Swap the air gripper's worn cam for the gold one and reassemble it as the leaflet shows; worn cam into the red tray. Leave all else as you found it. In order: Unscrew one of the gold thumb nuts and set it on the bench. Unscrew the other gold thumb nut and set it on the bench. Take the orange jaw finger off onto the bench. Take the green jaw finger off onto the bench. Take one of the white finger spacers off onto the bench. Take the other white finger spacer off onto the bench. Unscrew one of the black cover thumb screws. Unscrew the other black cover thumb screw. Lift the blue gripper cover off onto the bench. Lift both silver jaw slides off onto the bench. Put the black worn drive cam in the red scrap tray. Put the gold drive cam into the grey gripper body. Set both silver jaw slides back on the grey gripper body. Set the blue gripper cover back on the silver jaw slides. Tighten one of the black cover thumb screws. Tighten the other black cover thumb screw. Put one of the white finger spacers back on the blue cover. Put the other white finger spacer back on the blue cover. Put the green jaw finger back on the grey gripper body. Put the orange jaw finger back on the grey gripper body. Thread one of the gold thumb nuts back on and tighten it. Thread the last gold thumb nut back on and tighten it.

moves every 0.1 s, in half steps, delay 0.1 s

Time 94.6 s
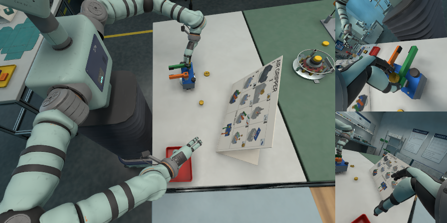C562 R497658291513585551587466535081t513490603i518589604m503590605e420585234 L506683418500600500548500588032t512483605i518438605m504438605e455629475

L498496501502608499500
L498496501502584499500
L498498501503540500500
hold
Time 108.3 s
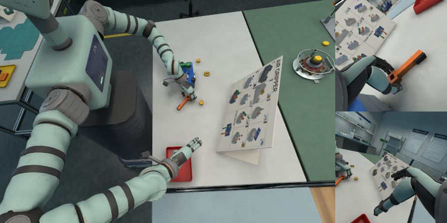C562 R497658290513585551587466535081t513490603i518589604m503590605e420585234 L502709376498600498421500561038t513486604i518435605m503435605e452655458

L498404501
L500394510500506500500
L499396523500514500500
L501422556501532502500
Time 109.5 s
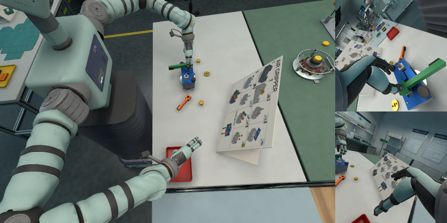C562 R497658291513585551587466535081t513490603i518589604m503590605e420585234 L505681415500600500489500599039t513486604i518435605m503435605e448628482

L500536510
L500518503
L496504501500500500500
hold
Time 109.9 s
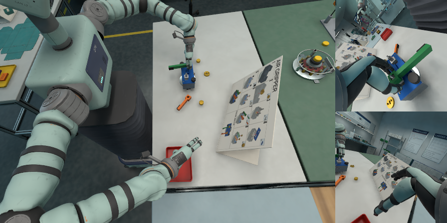C562 R497658290513585551587466535081t513490603i518589604m503590605e420585234 L506688418501600500496500600039t513486604i518435605m503435605e447632481

hold
L500498500t500497500i500502500m500502500
Lt500492500i500508500m500508500
Lt500488500i500511500m500511500
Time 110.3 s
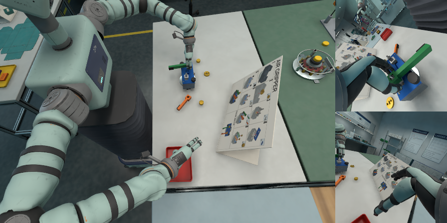C562 R497658290513585551587466535081t513490603i518589604m503590605e420585234 L505688418500600500496500600036t513485604i518437605m503436605e447632481

Lt500499500i500501500m500501500
Lt500495499i500502499m500500499
Lt501489497i500506498m500502499
Lt501484496i499511498m500506499
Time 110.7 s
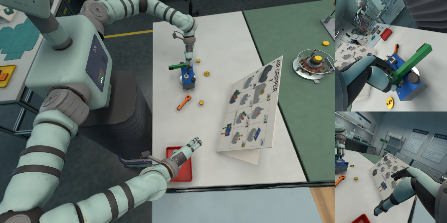C562 R497658290513585551587466535081t513490603i518589604m503590605e420585234 L505688418500600500496500600024t513478604i518442605m503441604e447632480

L497494500
L497480500
L497462500t501486496i500510497
L497452502
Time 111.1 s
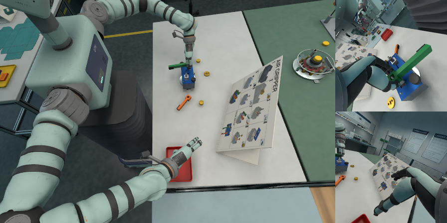C562 R497658290513585551587466535081t513490603i518589604m503590605e420585234 L505686418500600500496500600021t513477604i517443605m503443605e447632481

L498456514
L498482543500502503500
L496512574499502506500
L495528589499500506500
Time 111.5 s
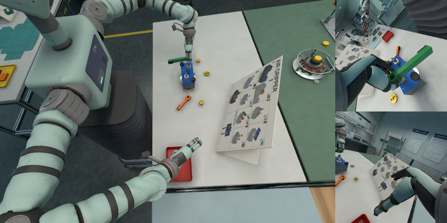C562 R497658290513585551587466535081t513490603i518589604m503590605e420585234 L505680425499600500497500600021t513477604i518444605m503443605e446627483

L496534594501498504500
L495544579501500504500
L497554561
L498560536501500502500
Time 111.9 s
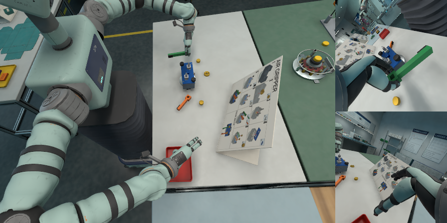C562 R497658291513585551587466535081t513490603i518589604m503590605e420585234 L505689443496600499497500600021t513477604i518444605m503443605e441629486

L499562516
L499562506
L498558501
L497546500
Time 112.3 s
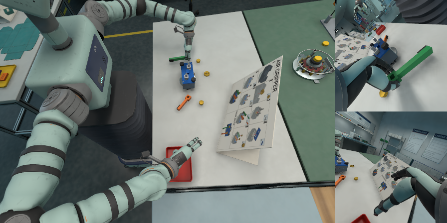C562 R497658290513585551587466535081t513490603i518589604m503590605e420585234 L505704447495600500496500600021t513477604i518444605m503443605e441637483

L497534500
L497518500
hold
hold
